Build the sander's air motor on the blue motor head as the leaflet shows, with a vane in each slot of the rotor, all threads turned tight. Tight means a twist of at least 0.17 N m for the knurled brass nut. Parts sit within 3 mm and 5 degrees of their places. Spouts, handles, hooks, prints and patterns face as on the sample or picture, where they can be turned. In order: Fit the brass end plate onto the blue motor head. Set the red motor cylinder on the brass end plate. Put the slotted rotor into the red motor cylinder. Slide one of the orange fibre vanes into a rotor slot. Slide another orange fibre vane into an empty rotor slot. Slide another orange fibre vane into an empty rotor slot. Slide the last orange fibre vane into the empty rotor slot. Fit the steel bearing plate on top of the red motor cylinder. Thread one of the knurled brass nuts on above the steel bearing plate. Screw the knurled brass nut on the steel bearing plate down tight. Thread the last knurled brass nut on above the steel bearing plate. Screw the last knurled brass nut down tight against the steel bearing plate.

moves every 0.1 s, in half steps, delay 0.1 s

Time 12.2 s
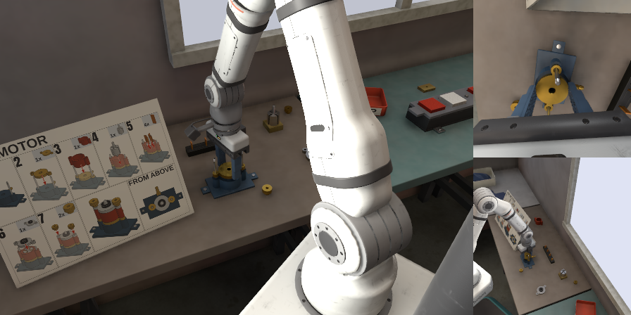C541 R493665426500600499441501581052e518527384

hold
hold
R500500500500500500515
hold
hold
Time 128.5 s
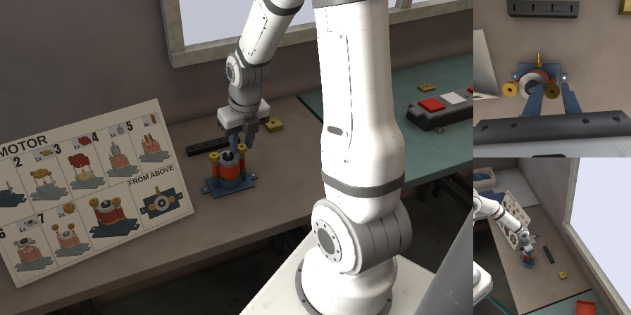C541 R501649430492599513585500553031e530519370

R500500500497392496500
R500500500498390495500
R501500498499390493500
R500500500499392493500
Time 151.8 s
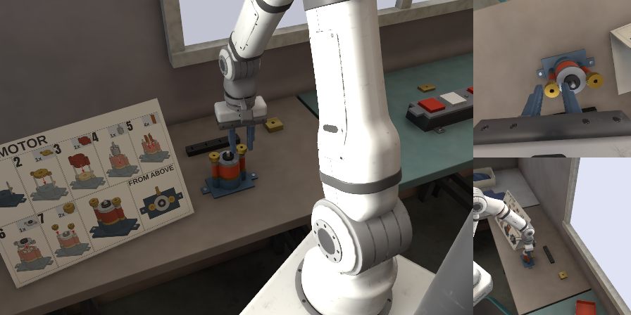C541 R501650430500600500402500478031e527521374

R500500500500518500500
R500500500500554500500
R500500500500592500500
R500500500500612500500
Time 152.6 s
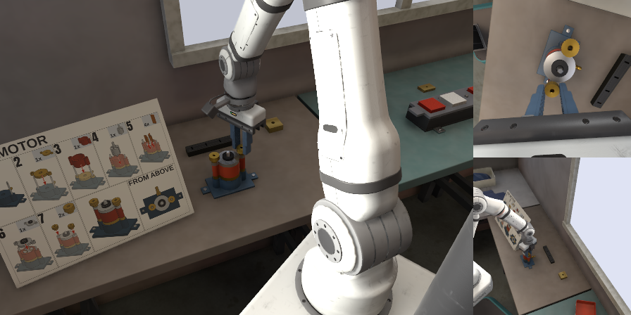C541 R501650430500600500435500576024e527521375

R500500500500618500500
R500500500500618500500
R500500500500616500500
R500500500500616500500
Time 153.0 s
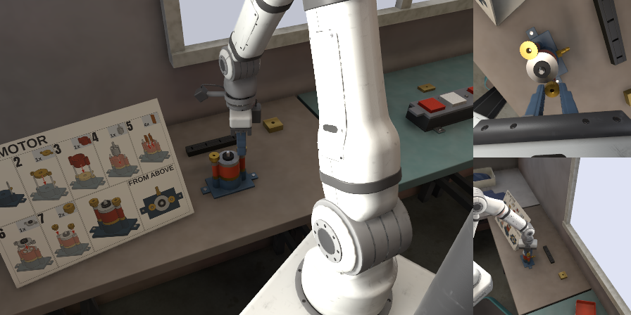C541 R501650430500600500512500599024e527521375

R500500500500618500500
R500500500500618500500
R500500500500618500500
R500500500500616500500
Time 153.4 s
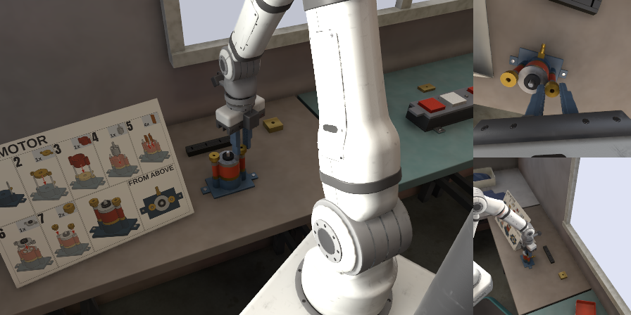C541 R501650430500600500581500558024e527521375

R500500500500616500500
R500500500500618500500
R500500500500618500500
R500500500500618500500
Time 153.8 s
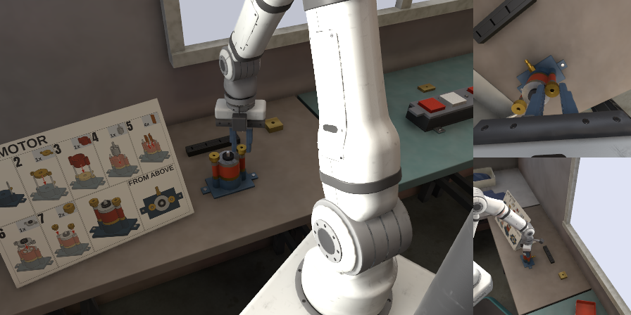C541 R501650430500600500598500479024e527521375

R500500500500618500500
R500500500500618500500
R500500500500616500500
R500500500500616500500
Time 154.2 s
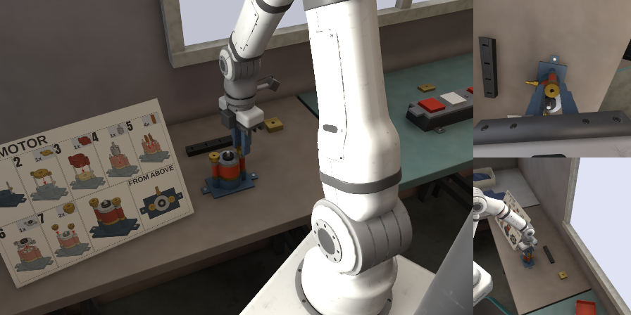C541 R501650430500600500550500414024e527521375

R500500500500618500500
R500500500500618500500
R500500500500618500500
R500500500500618500500
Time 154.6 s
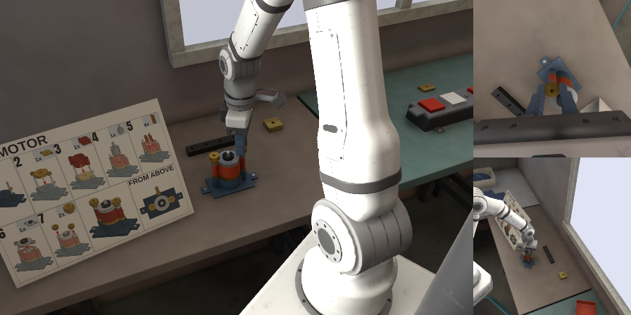C541 R501650430500600500471500404024e527521375

R500500500500610500500
R500500500500570500500
R500500500500528500500
hold
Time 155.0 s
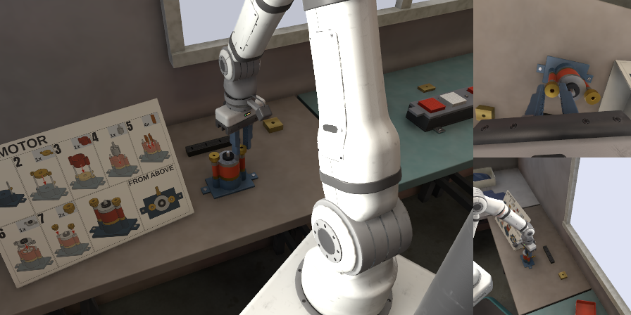C541 R501650430500600500420500439024e527521375

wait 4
R500502500
hold
hold
R500502500500494500510
R500502500500482500507
R500502500500446500500
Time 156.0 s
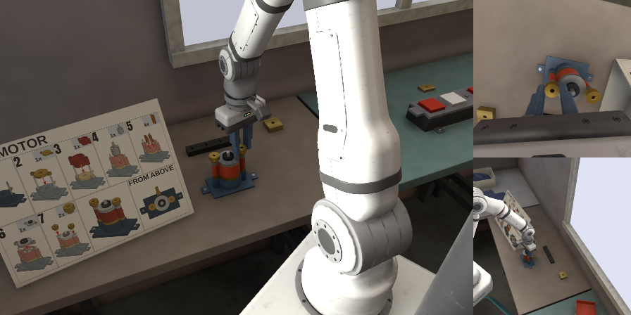C541 R501650430500600500421500439024e527521375

R500500500500408500500
R500500500500388500500
R500500500500384500500
R500500500500382500500
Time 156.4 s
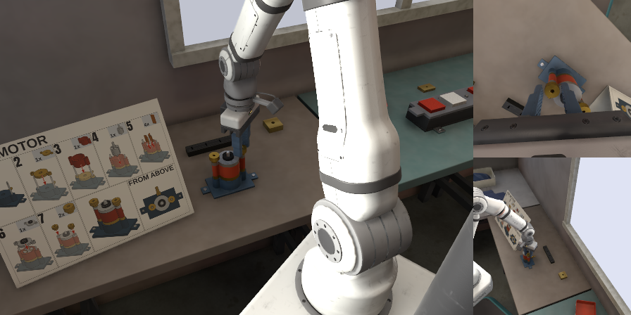C541 R501650430500600500464500407031e527521375

R500498500500382500500
R500498500500382500500
R500500500500382500500
R500500500500382500500
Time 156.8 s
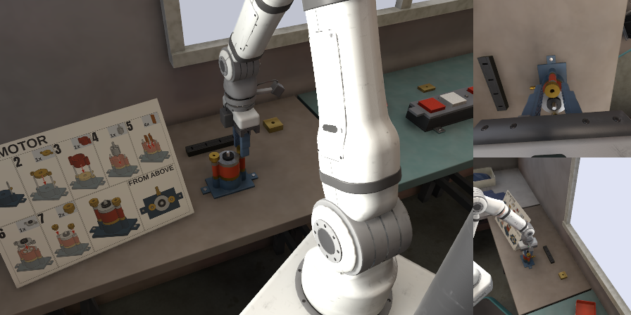C541 R501650430500600500545500411031e527521375

R500500500500384500500
R500500500500384500500
R500500500500382500500
R500500500498382499500
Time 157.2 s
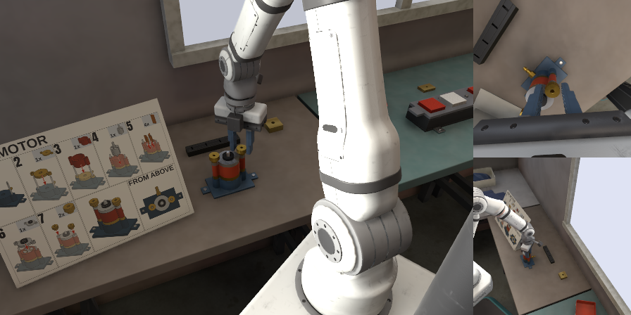C541 R501650430500600500596500473031e527521375

R500500500500384500500
R500500500500384500500
R503498499500382500500
R500498500500382500500
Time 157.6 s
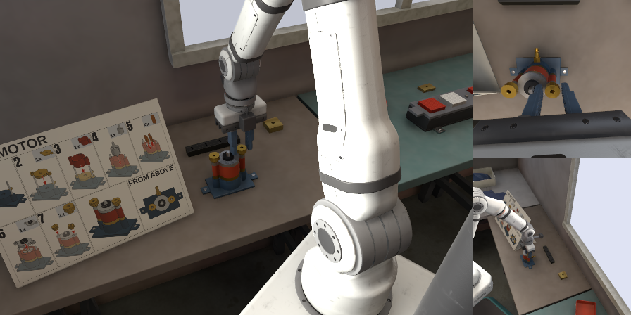C541 R501650430500600500585500552031e527521375

R500500500500382500500
R500500500500382500500
R500500500500382500500
R500500500500384500500
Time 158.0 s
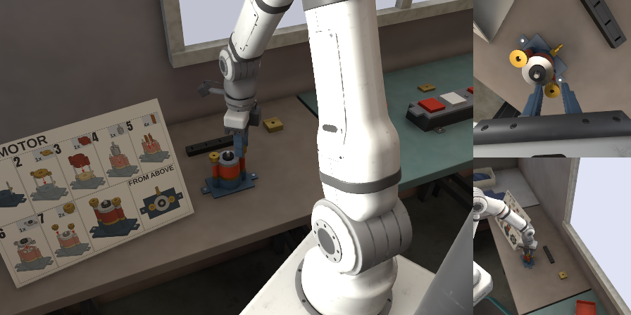C541 R501650430500600500518500598031e527521375

R500500500500384500500
R500500500502382501500
R500500500502382501500
R501498498500384500500
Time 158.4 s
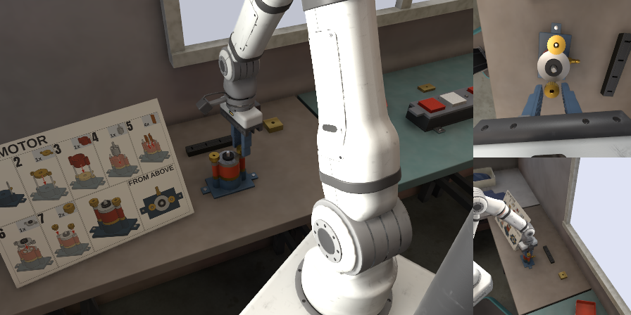C541 R501650430500600500440500580031e527521375

R500498500500384500500
R500500500500382500500
R500500500500390500500
R500500500500428500500
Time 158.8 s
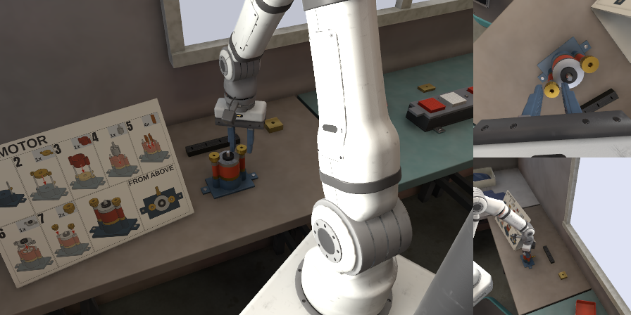C541 R501650430500600500400500509031e527521375

hold
hold
hold
R500500500500506500469
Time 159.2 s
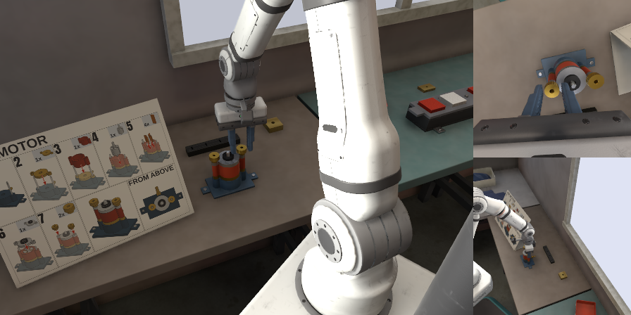C541 R501650430500600500403500478031e527521375

R500500500500518500500
R500500500500554500500
R500500500500592500500
R500500500500612500500
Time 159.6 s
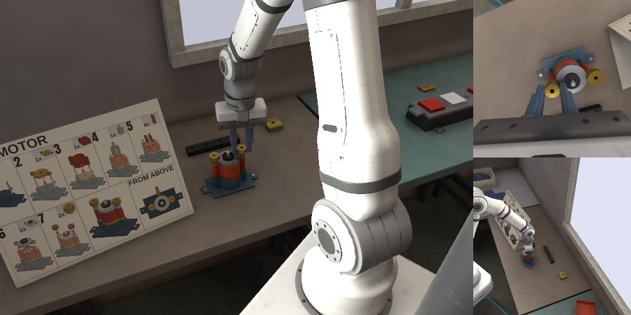C541 R501650430500600500400500494024e527521375

R500500500500616500500
R500500500500618500500
R500500500500618500500
R500500500500616500500
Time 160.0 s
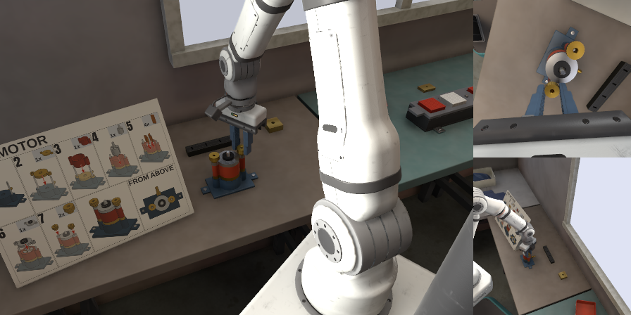C541 R501650430500600500427500568023e527521375

R500500500500616500500
R500500500500616500500
R500500500500618500500
R500500500500618500500
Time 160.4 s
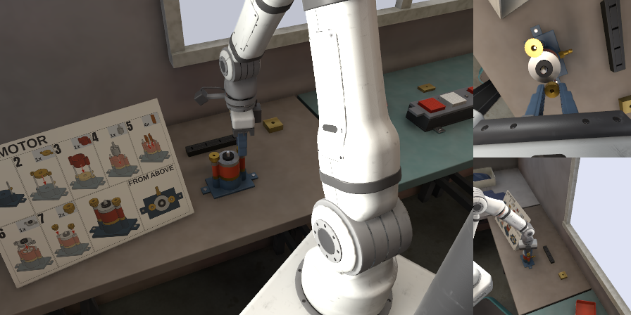C541 R501650430500600500501500600023e527521375

R500500500500616500500
R500500500500616500500
R500500500500618500500
R500500500500618500500
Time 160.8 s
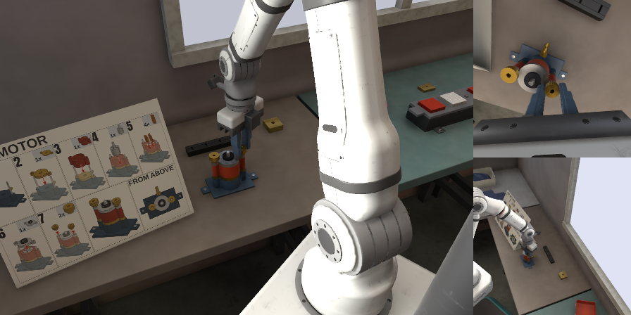C541 R501650430500600500574500567023e527521375

R500500500500616500500
R500500500500616500500
R500500500500618500500
R500500500500618500500
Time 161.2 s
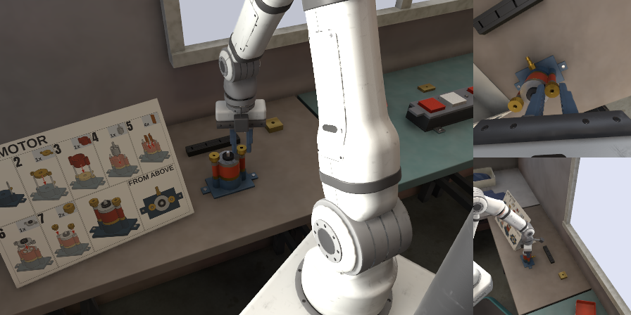C541 R501650430500600500600500491023e527521375

R500500500500616500500
R500500500500616500500
R500500500500618500500
R500500500500618500500
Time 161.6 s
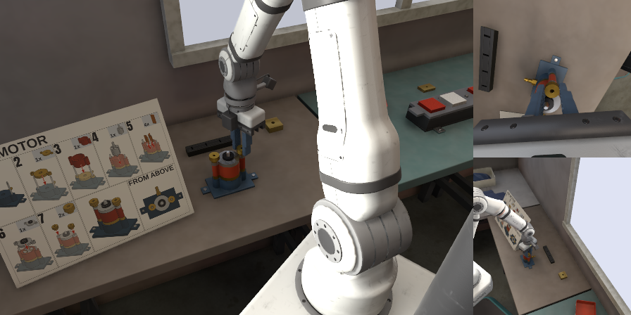C541 R501650430500600500561500421023e527521375

R500500500500620500500
R500500500500620500500
R500500500500610500500
R500500500500574500500
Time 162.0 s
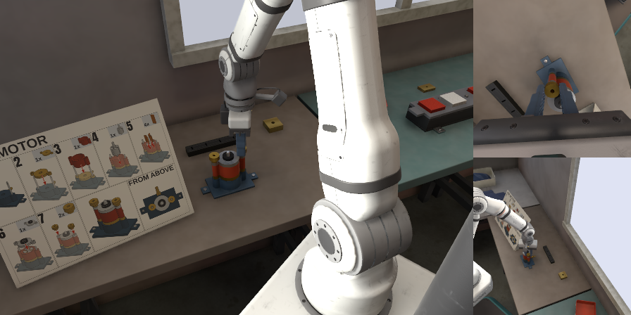C541 R501650430500600500484500401024e527521375

hold
hold
hold
R500500500500500500510
R500500500500500500507
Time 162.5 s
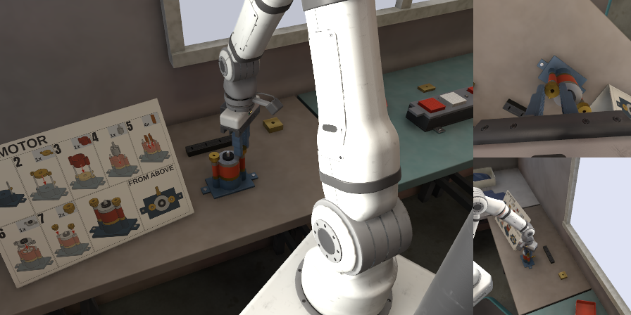C541 R501650430500600500453500412024e527521375

hold
hold
hold
hold
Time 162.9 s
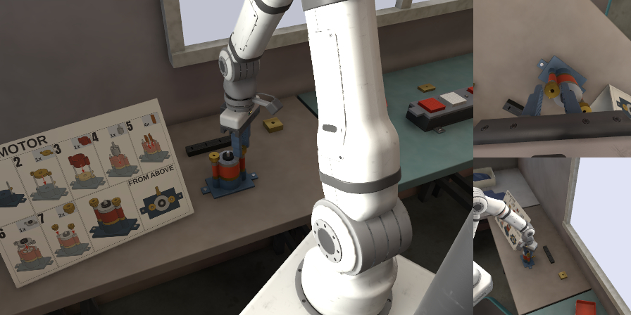C541 R501651430500600500453500412031e527521375

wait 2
R500498500500458500500
R500498500500416500500
R500500500500396500500
R501500498500394500500
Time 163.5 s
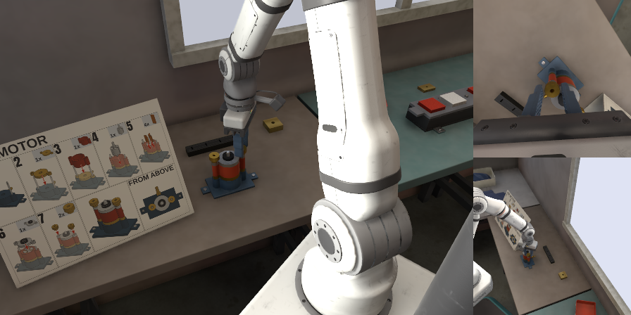C541 R501650430500600500479500402031e527521375

R501500498500394500500
R500500500500394500500
R500500500500394500500
R500500500500392500500
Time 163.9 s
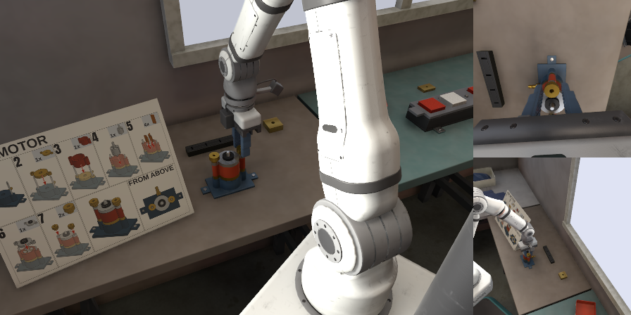C541 R501650430500600500551500414031e527521375

R500500500500392500500
R500500500500394500500
R500500500500394500500
R500498500500400500500
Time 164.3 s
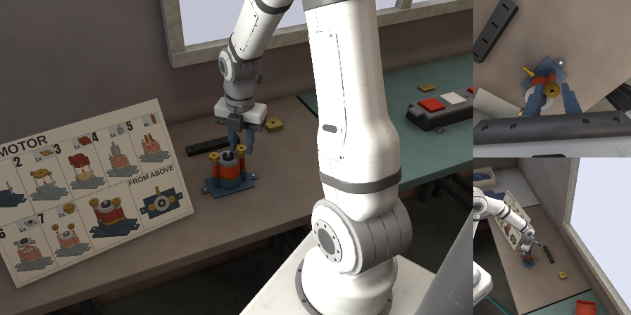C541 R501651430500600500596500473031e527521375

R500498500500434500500
hold
hold
hold
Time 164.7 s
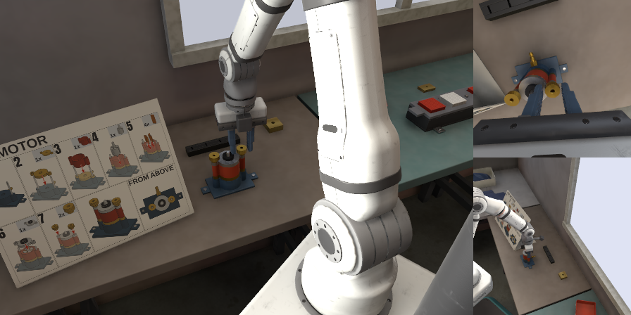C541 R501650430500600500598500521031e527521375

R502500501500506500469
R502500501500518500500
R500500500500548500500
R500500500500580500500
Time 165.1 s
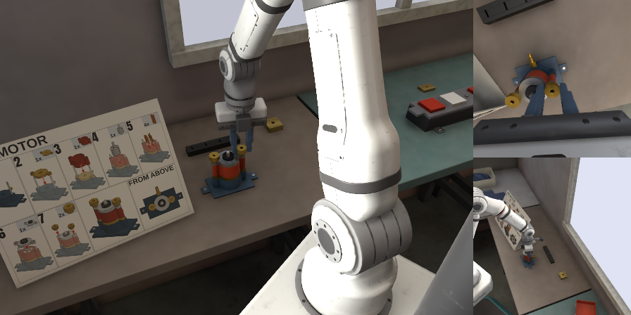C541 R501650430500600500599500512024e527521375

R500500500500598500500
R500500500500602500500
R500500500500602500500
R500500500500602500500
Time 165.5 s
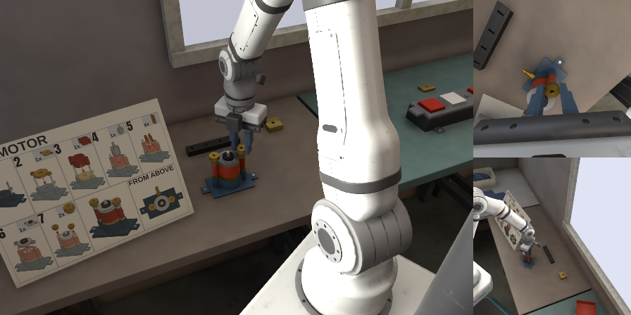C541 R501650430500600500585500448024e527521375

R500500500499602502500
R500500500499598502500
R500500500500564500500
hold
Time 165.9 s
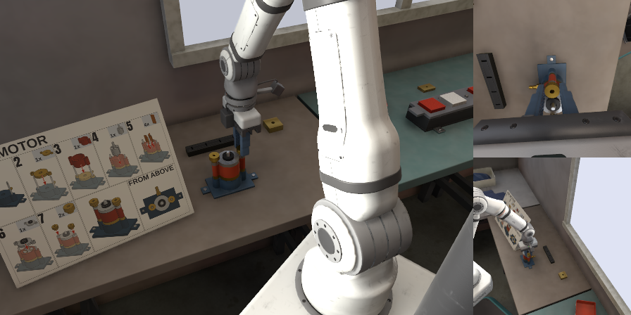C541 R501650430499600499534500406024e527521375

hold
R500500500500504500500
hold
hold
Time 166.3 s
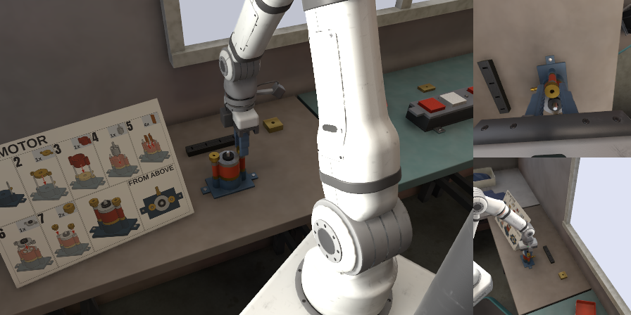C541 R501650430500600500530500405023e527521375

R500500500500502500510
R500500500500502500508
hold
hold
hold
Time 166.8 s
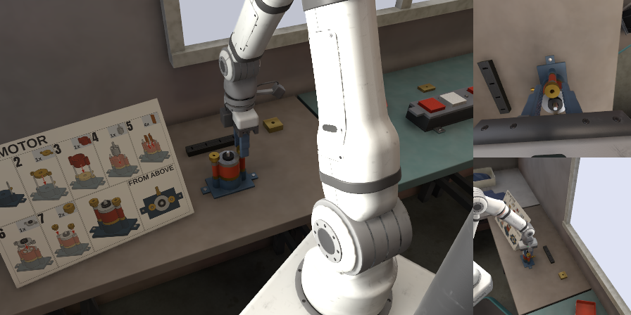C541 R501650430500600500529500404031e527521375

hold
R500486500
R501470498
R507448488
R513432475
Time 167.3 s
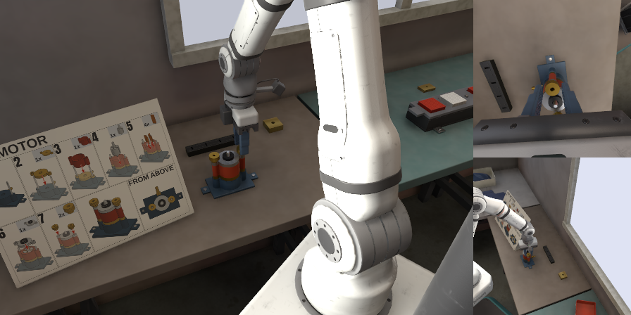C541 R501648430500600500529500404031e528520373

R522418460
R527416451
R526430453
R519452460
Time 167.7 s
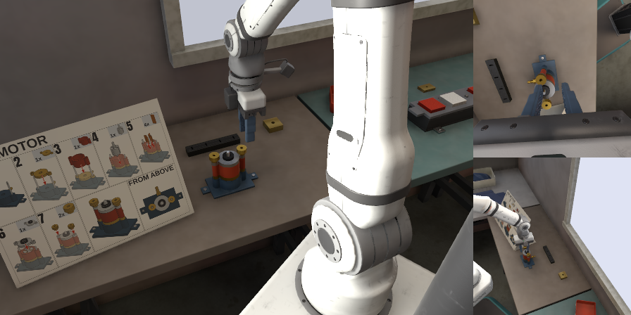C541 R505632423500600500529500404031e536515357

R512480474
R507498488
R504504497
hold
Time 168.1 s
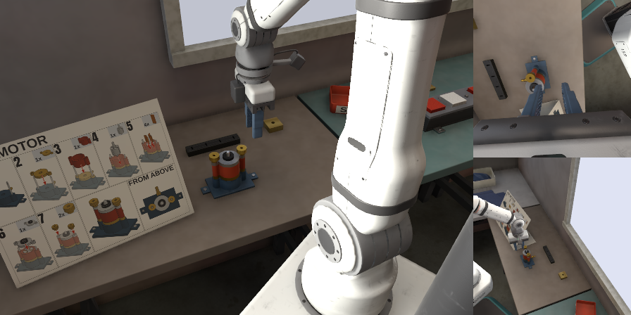C541 R508626417500600500529500404031e540514348

hold
hold
hold
hold
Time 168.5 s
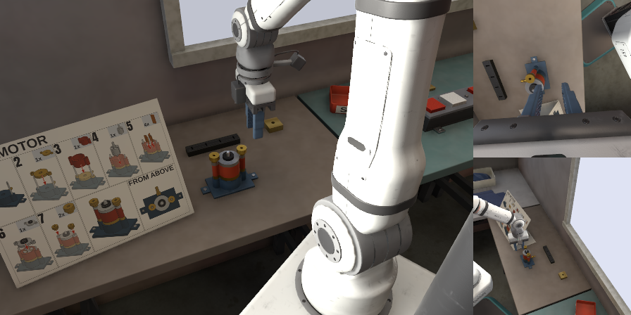C541 R508627417500600500529500404031e540514348

hold
hold
hold
hold
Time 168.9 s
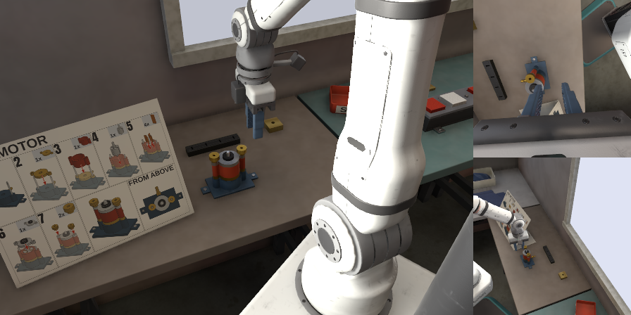C541 R508627417500600500529500404031e540514348

done
